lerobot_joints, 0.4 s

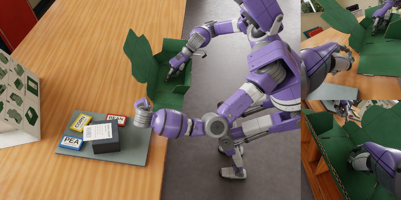R joints 83 37 -59 128 36 -79 40, 472 -19 754, 5 4 -100, 83 56 7, 0, tips 33 78 95, 29 110 121, 5 40 64, -10 37 59. L joints 81 38 -18 62 93 -92 -53, 579 253 751, -18 -35 -92, -48 85 -22, 0, tips 33 -78 95, 29 -110 121, 5 -40 64, -10 -38 59. Torso joints 256. Base. Camera 467 1089 1737, 8 -68 -73, -99 -14 2
{"right_j1.pos": 83.0, "right_j2.pos": 36.8, "right_j3.pos": -59.2, "right_j4.pos": 128.2, "right_j5.pos": 36.4, "right_j6.pos": -79.3, "right_j7.pos": 40.5, "right_grip.pos": 0, "right_thumb_x.pos": 32.7, "right_thumb_y.pos": 78.1, "right_thumb_z.pos": 94.8, "right_index_x.pos": 28.8, "right_index_y.pos": 109.6, "right_index_z.pos": 121.1, "right_middle_x.pos": 5.3, "right_middle_y.pos": 39.9, "right_middle_z.pos": 64.4, "right_ring_x.pos": -10.4, "right_ring_y.pos": 37.3, "right_ring_z.pos": 59.2, "left_j1.pos": 81.4, "left_j2.pos": 37.6, "left_j3.pos": -18.1, "left_j4.pos": 62.1, "left_j5.pos": 92.9, "left_j6.pos": -92.1, "left_j7.pos": -52.8, "left_grip.pos": 0, "left_thumb_x.pos": 32.9, "left_thumb_y.pos": -77.7, "left_thumb_z.pos": 94.6, "left_index_x.pos": 29.1, "left_index_y.pos": -109.5, "left_index_z.pos": 121.1, "left_middle_x.pos": 5.5, "left_middle_y.pos": -40.4, "left_middle_z.pos": 63.7, "left_ring_x.pos": -10.2, "left_ring_y.pos": -37.8, "left_ring_z.pos": 58.8, "t1.pos": 255.9, "forward.pos": 0.0, "left.pos": 0.0, "turn_left.pos": 0.0}

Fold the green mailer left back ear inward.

{"right_j1.pos": 83.5, "right_j2.pos": 36.0, "right_j3.pos": -60.4, "right_j4.pos": 126.4, "right_j5.pos": 38.1, "right_j6.pos": -81.3, "right_j7.pos": 39.6, "right_grip.pos": 0, "right_thumb_x.pos": 32.3, "right_thumb_y.pos": 77.9, "right_thumb_z.pos": 95.1, "right_index_x.pos": 26.0, "right_index_y.pos": 85.1, "right_index_z.pos": 126.3, "right_middle_x.pos": 5.4, "right_middle_y.pos": 39.9, "right_middle_z.pos": 64.3, "right_ring_x.pos": -10.4, "right_ring_y.pos": 37.5, "right_ring_z.pos": 59.7, "left_j1.pos": 78.4, "left_j2.pos": 38.0, "left_j3.pos": -18.0, "left_j4.pos": 72.0, "left_j5.pos": 91.8, "left_j6.pos": -90.1, "left_j7.pos": -44.5, "left_grip.pos": 0, "left_thumb_x.pos": 32.9, "left_thumb_y.pos": -77.8, "left_thumb_z.pos": 94.5, "left_index_x.pos": 29.2, "left_index_y.pos": -109.6, "left_index_z.pos": 121.5, "left_middle_x.pos": 5.4, "left_middle_y.pos": -40.4, "left_middle_z.pos": 63.6, "left_ring_x.pos": -10.2, "left_ring_y.pos": -37.8, "left_ring_z.pos": 58.7, "t1.pos": 255.6, "forward.pos": 0.0, "left.pos": 0.0, "turn_left.pos": 0.0}
